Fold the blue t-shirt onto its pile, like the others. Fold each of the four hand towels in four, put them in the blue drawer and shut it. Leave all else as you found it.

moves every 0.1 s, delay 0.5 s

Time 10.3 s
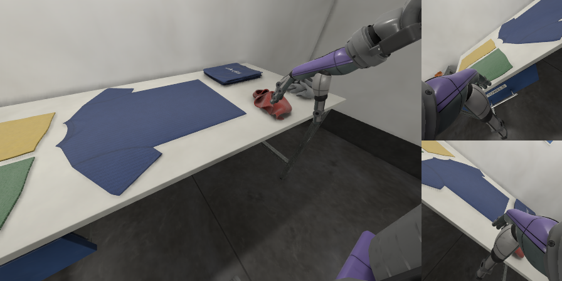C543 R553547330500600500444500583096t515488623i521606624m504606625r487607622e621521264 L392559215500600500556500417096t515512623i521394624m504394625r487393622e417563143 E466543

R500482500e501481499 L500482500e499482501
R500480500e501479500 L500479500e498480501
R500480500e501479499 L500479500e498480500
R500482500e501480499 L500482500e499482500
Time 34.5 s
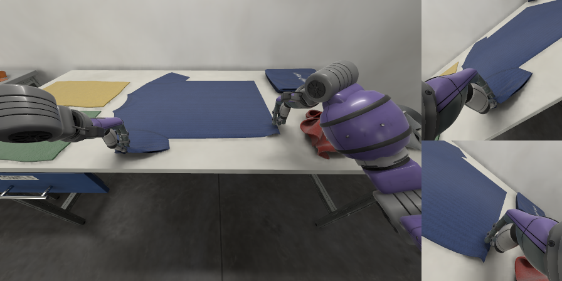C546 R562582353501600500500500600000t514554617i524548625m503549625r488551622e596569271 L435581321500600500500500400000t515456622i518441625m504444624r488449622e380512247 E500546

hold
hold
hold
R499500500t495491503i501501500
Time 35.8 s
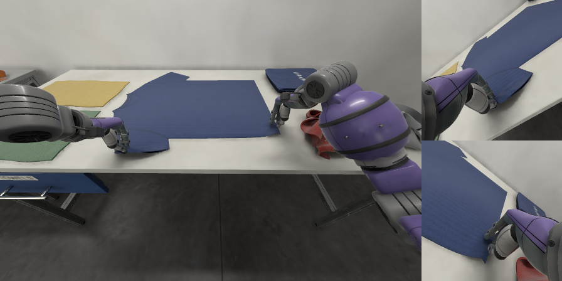C546 R561583352501600500500500600010t509533621i526559627m503557625r488559622e595569271 L435581321500600500500500400000t515456622i518441625m504444624r488449622e380512247 E500546

R498500499t502495501i498505500m500505500r500505500
Rt501498501i498502500m500503500r500503500
R498501500t501494501i499506500m500506500r500506500
R498501499t501498500i499502499m500502500r500502500
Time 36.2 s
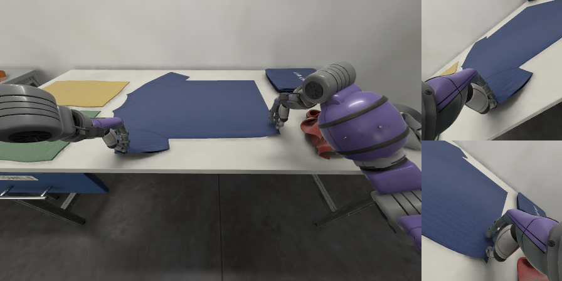C546 R560583352501600500500500600021t512529623i524565626m503564626r488564622e595570271 L435581321500600500500500400000t515456622i518441625m504444624r488449622e380512247 E500546

R499502499t501494500i499507499m500506500r500506500
R500502499t501499500i499501500m500501500r500501500
R499502499t501494500i500506500m500506500r500506500
Rt500494500i500506500m500506500r500506500
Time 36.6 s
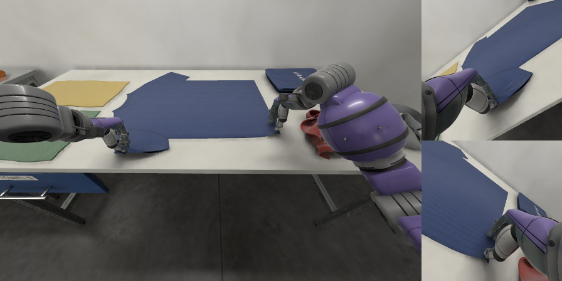C546 R560583352500600500500500600029t514524624i522569626m504569626r488569622e595570271 L435581321500600500500500400000t515456622i518441625m504444624r488449622e380512247 E500546

R499503500t500494500
R500504500
R500505500
R500505500
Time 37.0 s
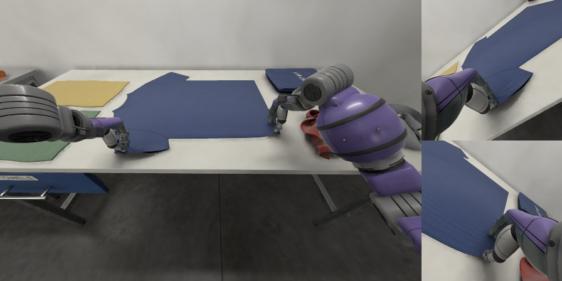C546 R559584351500600500500500600038t515520624i521574626m504573626r488574622e595570271 L435581321500600500500500400000t515456622i518441625m504444624r488449622e380512247 E500546

R500505500
R500505500
hold
hold
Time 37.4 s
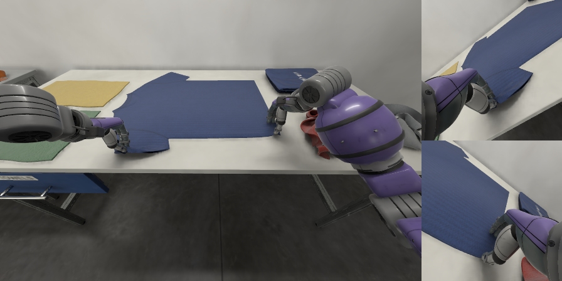C546 R559585351500600500500500600050t515515624i521579625m504579626r488579622e595571270 L435581321500600500500500400000t515456622i518441625m504444624r488449622e380512247 E500546

Rt500502500i500498500m500498500r500498500
Rt500506500m500499500r500494500
Rt501510499i500495500m500497500
Rt501511498i500494499m500497499
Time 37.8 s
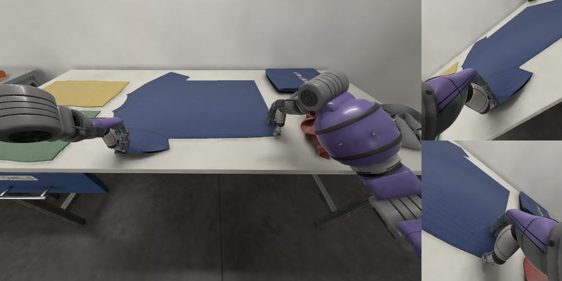C546 R559587351500600500500500600049t515515624i521579625m504579625r488579622e595572270 L435581321500600500500500400000t515456622i518441625m504444624r488449622e380512247 E500546

Rt501510498i500493499m500496499r500497500
Rm500496499r500497500
Rt500505500i500496500m500496500r500497500
Rt500505500i500495500r500497500
Rm500497501r500497500
Rt500505499i500494499m500496500r500496500
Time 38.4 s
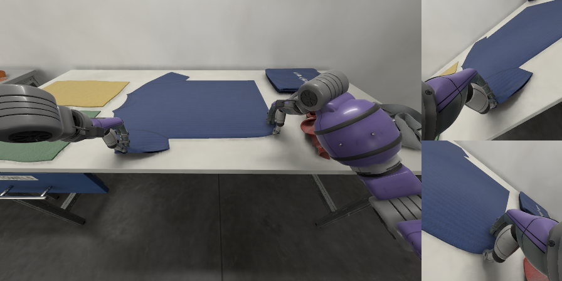C546 R559587351500600500500500600035t516525623i521574625m504576625r488574622e595572269 L435581321500600500500500400000t515456622i518441625m504444624r488449622e380512247 E500546

Rt500505499i500495499m500496500r500496500
Rt500505499i500495499m500496500
Ri500496500m500497500r500497500
Rt500503500i499496500m500497500r500497500
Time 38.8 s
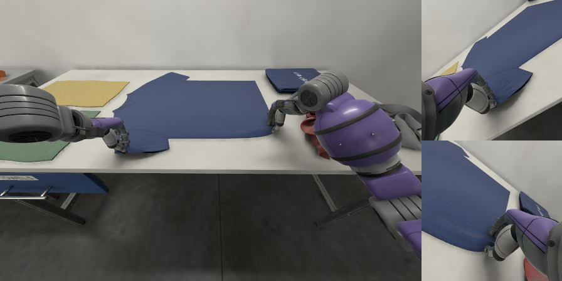C546 R559587351500600500500500600024t516531623i521570625m504572624r488570622e595572270 L435581321500600500500500400000t515456622i518441625m504444624r488449622e381512247 E500546

Rt500503500m500497500
Rt500503499i500496499m500497500r500497500
Rt500503499i500496499m500497500r500497500
Rt500503499i500496499
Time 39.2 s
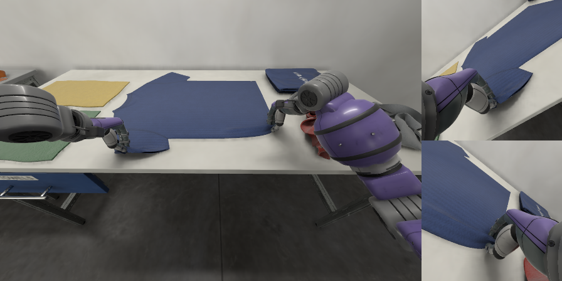C546 R559587351500600500500500600015t516536622i521565624m504568624r488566622e595572270 L435581321500600500500500400000t515456622i518441625m504444624r488449622e380512247 E500546

hold
Ri500497500m500499500r500499500
Rt500503500m500499500r500499500
Rm500498500r500498500
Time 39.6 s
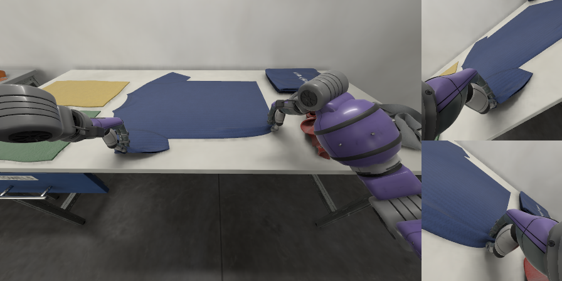C546 R559587351500600500500500600008t517539621i521562624m504563624r488562622e595572270 L435581321500600500500500400000t515456622i518441625m504444624r488449622e381512247 E500546

Rt500504499i500496499
Rm500498500r500498500
Rt500504499i500496499m500498500r500498500
Ri500496499
Rm500498500
Rt500505499i500495499r500499500
hold
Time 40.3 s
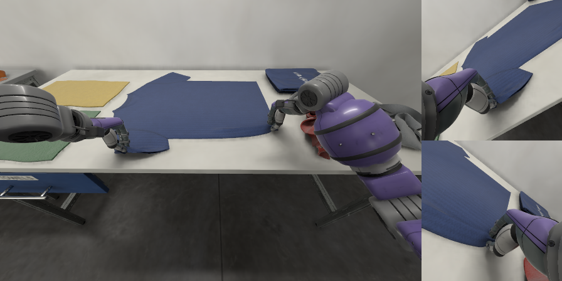C546 R559587351500600500500500600004t517541622i521559624m504560624r488558622e595572270 L435581321500600500500500400000t515456622i518441625m504444624r488449622e380512247 E500546

Rm500497499r500499500
Rt500506498i499495498r500498500
Ri499494498
Rm500497499
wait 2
R500500500
R500498500
R500497500
R500496499
R500495499
R501495499
R500496498
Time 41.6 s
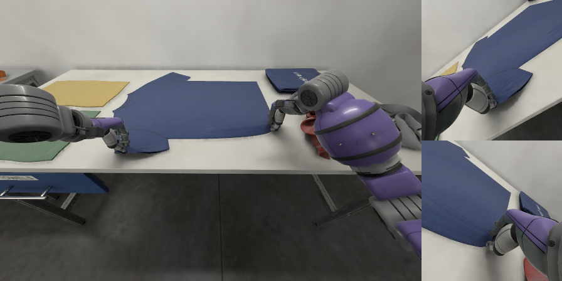C546 R559586351500600500500500600003t517541622i520559625m504559625r488556622e595572270 L435581321500600500500500400000t515456622i518441625m504444624r488449622e380512247 E500546

R500496498
R500496498
R500497499
R500498499
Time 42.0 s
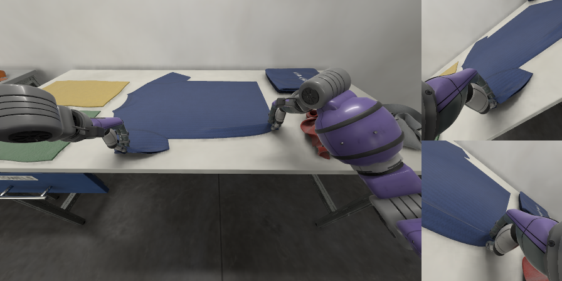C546 R559585351500600500500500600002t517541623i520559625m504559625r488555622e595571270 L435581321500600500500500400000t515456622i518441625m504444624r488449622e380512247 E500546

hold
hold
hold
B499500500
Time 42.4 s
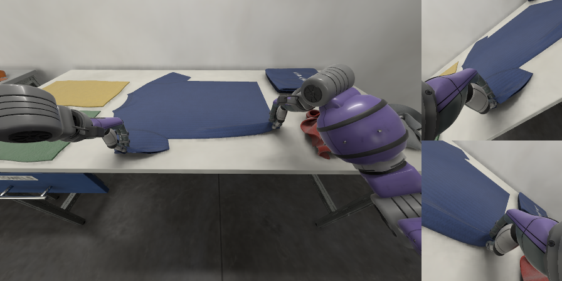C546 R559583350500600500500500600002t517541623i520559625m504559624r488555622e595570270 L435581321500600500500500400000t515456622i518441625m504444624r488449622e380512247 E500546

B490500500
B475500500
B459500500
B449500500
Lm501508496 B446500500
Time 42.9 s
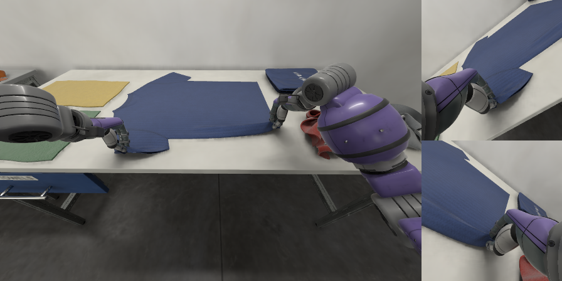C546 R559583350500600500500500600002t517541623i520559625m504559624r488555622e595570270 L435581321500600500500500400000t515456622i518441625m504444624r488449622e380512247 E500546

B449500500
B457500500
B472500500
B488500500
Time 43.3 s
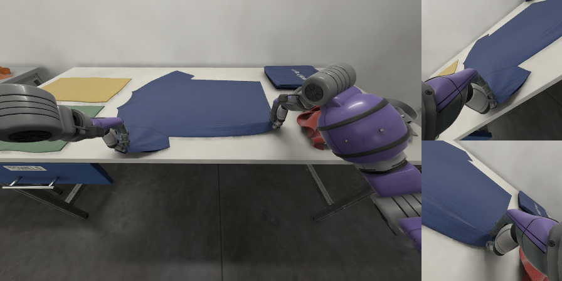C546 R559583350500600500500500600002t517541623i520559625m504559624r488555622e595570270 L435581321500600500500500400000t515456622i518441625m504444624r488449622e381512247 E500546

hold
hold
hold
hold
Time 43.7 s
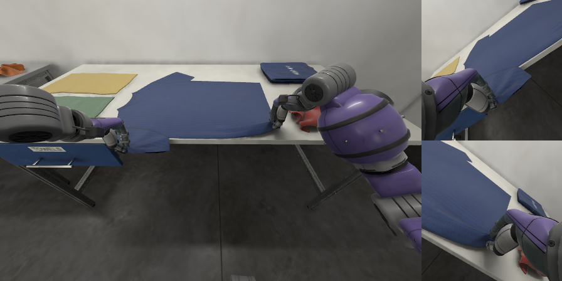C546 R559582350500600501500499600002t517541623i520559625m504559624r488555622e595571271 L435581321500600501500501400000t515456622i518441625m505444624r488449622e380512248 E500546

hold
hold
hold
hold
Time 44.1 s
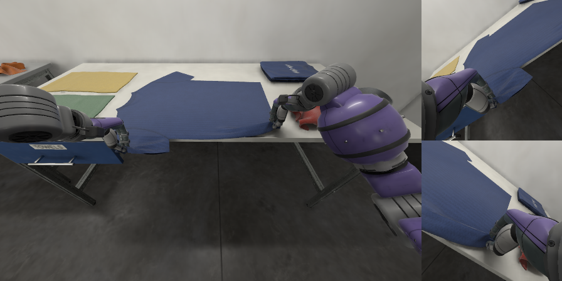C546 R559583350500600500500500600002t517541623i520559625m504559624r488555622e595570270 L435581321500600500500500400000t515456622i518441625m505444624r488449622e380512247 E500546

R500499500 L500490501
R500497501 L500481502
R500496501499500500500 L500476504499500500500
R500496501 L500478506
R500497502498500500500 L501478509499501500500
R500497503 L501478511499501500500
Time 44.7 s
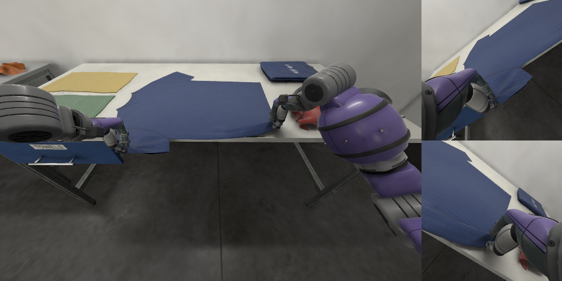C546 R559583350500600500500500600002t517541623i520559625m504559624r488555622e595570270 L435581321500600500500500400000t515456622i518441625m505444624r488449622e380512247 E500546

R500497503498500500500 L501479512498500500500
R500496503497500500500 L501479514
R500497504497500500500 L500481516498500500500
R500498505497501500500 L500483518498500500500
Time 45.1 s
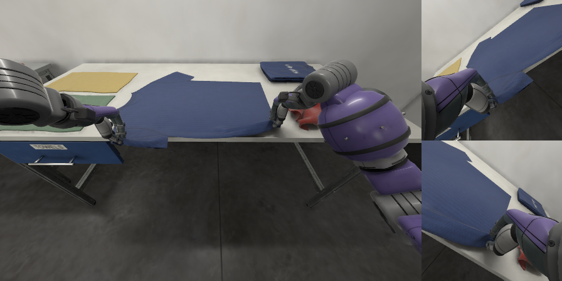C546 R559581350500600499500501600002t517541623i520559625m504559624r488555622e595569272 L435571323500600499500499400000t515456622i518441625m505444624r488449622e382507247 E500546

R500497505497501500500 L501483520498500500500
R500497505496500500500 L501484521498501501500
R500497505496500500500 L501485523498501501500
R500498506496500500500 L501486525497500500500
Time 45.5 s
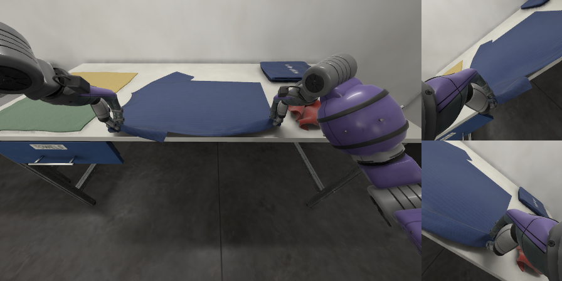C546 R559580351500600495500505600002t517541623i520558625m504559624r488555622e593567274 L435562328500600497500497400000t515456622i518441625m505444624r488449622e385501250 E500546

R501498507495501500500 L502488526497500500500
R501498507495501500500 L502489526498500500500
R500499507495500500500t500507498 L502490527498501500500
R500499507495500500500 L501492529497501500500
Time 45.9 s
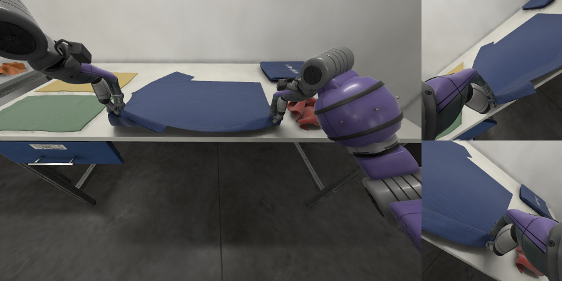C546 R559579353499599489501511599002t517541623i520558625m504559624r488555622e591565278 L435555337499600493499493400000t515456622i518441625m505444624r488449622e391495256 E500546

R500499507495500500500 L501494530497500500500
R501499508495501500500m501497499r500499500 L501495530497500500500
R501499508495501500500 L502496530497500500500e523509527
R500500508495500500500 L502498530497500500500e523515528
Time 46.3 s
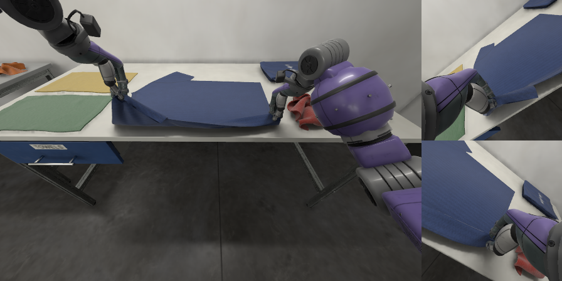C546 R559578356499598482502518598002t517541623i520558625m504559624r488555622e587562282 L436550348500599489498489401000t515456622i518441625m505444624r488449622e399492265 E500546

R500500506496500500500 L501500526498501501500e520516524
R500500505496500500500 L502500521499501501500e515521521
R501500504497501500500 L502500515499501500500e508531519
R500500503498501500500 L499502509499500500500e503532515
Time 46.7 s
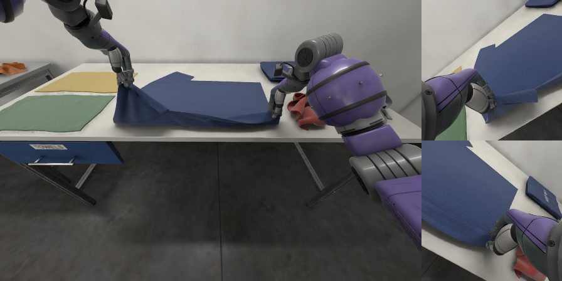C546 R559578358499597476502524597002t517541623i520558625m504558624r488555622e585559285 L437548358500599484498484401000t515456622i518441625m505444624r488449622e406493273 E500546

R500500502499500500500 Le500520508
hold
hold
hold
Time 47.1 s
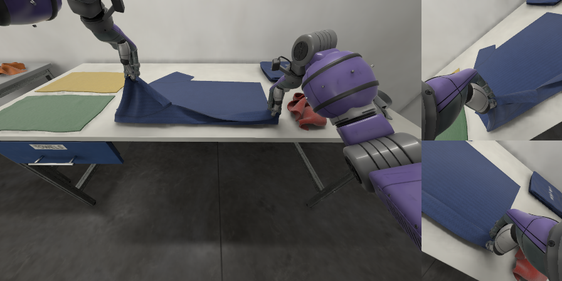C546 R559577361499595468503532595002t517541623i520558625m504558624r488554622e581554289 L438547370499598480496480402000t515456622i518441625m505445624r488449622e415504286 E500546

hold
hold
hold
hold
